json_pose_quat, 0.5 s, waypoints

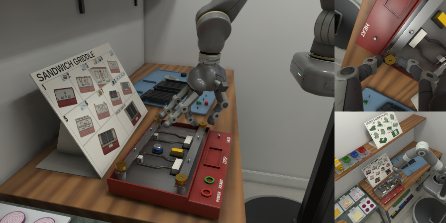R 450 259 948, 1 -1 -100, 87 49 0, 32, tips 0 -29 176, 30 125 157, 0 27 178, -30 123 158. Base. Camera 403 980 1301, 20 -89 -42, -97 -23 3
{"arm": {"position": [0.450, 0.259, 0.948], "rotation": [0.004, 0.507, 0.862, -0.001], "gripper": 0.032, "thumb": [0.000, -0.029, 0.176], "index": [0.030, 0.125, 0.157], "middle": [0.000, 0.027, 0.178], "ring": [-0.030, 0.123, 0.158]}, "base": [0.000, 0.000, 0.000]}

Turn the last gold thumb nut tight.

{"arm": {"rotation": [0.004, 0.004, 1.000, -0.001], "gripper": 0.033, "thumb": [0.000, -0.028, 0.176], "index": [0.030, 0.124, 0.157], "ring": [-0.030, 0.125, 0.157]}, "base": [0.000, 0.000, 0.001]}
